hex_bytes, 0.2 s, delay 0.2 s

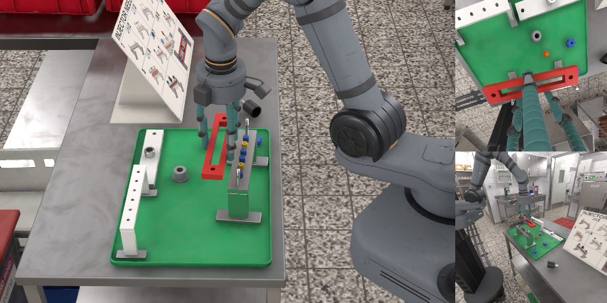R -35 927 1158, -1 100 1, -38 -1 92, 62. Camera 1090, -2 63 77, 100 3 0

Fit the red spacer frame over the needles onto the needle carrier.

7BB8217E8800800800954
